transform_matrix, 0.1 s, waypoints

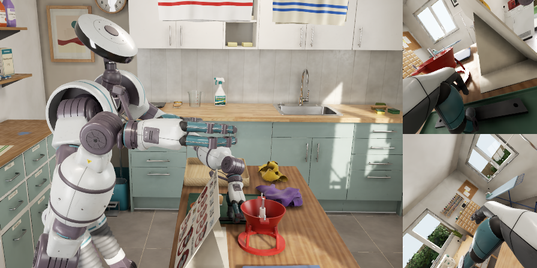R 548 -599 1394, 79 61 -6, 61 -79 3, 119, tips 21 -14 152, 30 130 154, 6 130 155. L 578 66 815, -3 -18 -98, -37 92 -16, 23, tips 24 -28 133, 25 -88 135, 9 -54 93. Base. Camera 640 -1474 1612, -13 96 -26, 99 13 1
right matrix: 0.030 0.610 0.792 0.548 0.058 -0.792 0.608 -0.599 0.998 0.028 -0.059 1.394; gripper: 0.119; thumb: 0.021 -0.014 0.152; index: 0.030 0.130 0.154; middle: 0.006 0.130 0.155
left matrix: -0.931 -0.365 -0.027 0.578 -0.354 0.917 -0.185 0.066 0.092 -0.162 -0.982 0.815; gripper: 0.023; thumb: 0.024 -0.028 0.133; index: 0.025 -0.088 0.135; middle: 0.009 -0.054 0.093
base: 0.000 0.000 0.000

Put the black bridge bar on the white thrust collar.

right matrix: 0.028 0.608 0.794 0.548 0.056 -0.794 0.606 -0.599 0.998 0.028 -0.056 1.394
left matrix: -0.931 -0.365 -0.027 0.575 -0.354 0.917 -0.185 0.093 0.093 -0.162 -0.982 0.812; index: 0.025 -0.089 0.135; middle: 0.009 -0.054 0.094
